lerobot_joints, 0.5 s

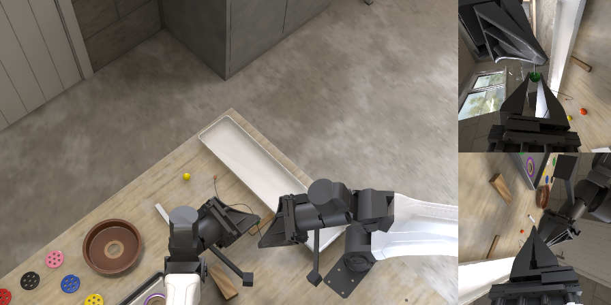R joints 33 -63 153 28 84 75, 226 -124 158, 68 55 -48, 24 46 86, 0. L joints 48 19 112 -19 46 61, 276 -152 157, -6 -96 -27, 26 25 -94, 19. Camera 5 257 1281, 33 -39 -86, -75 -66 1
{"right_j1.pos": 32.5, "right_j2.pos": -62.6, "right_j3.pos": 153.2, "right_j4.pos": 28.5, "right_j5.pos": 84.2, "right_j6.pos": 75.1, "right_grip.pos": 0, "left_j1.pos": 47.6, "left_j2.pos": 18.6, "left_j3.pos": 112.3, "left_j4.pos": -19.1, "left_j5.pos": 46.3, "left_j6.pos": 60.7, "left_grip.pos": 25}

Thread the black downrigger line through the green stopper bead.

{"right_j1.pos": 41.0, "right_j2.pos": -63.2, "right_j3.pos": 150.2, "right_j4.pos": 32.5, "right_j5.pos": 95.0, "right_j6.pos": 84.2, "right_grip.pos": 1, "left_j1.pos": 46.7, "left_j2.pos": 25.1, "left_j3.pos": 101.9, "left_j4.pos": -7.6, "left_j5.pos": 44.0, "left_j6.pos": 70.0, "left_grip.pos": 12}
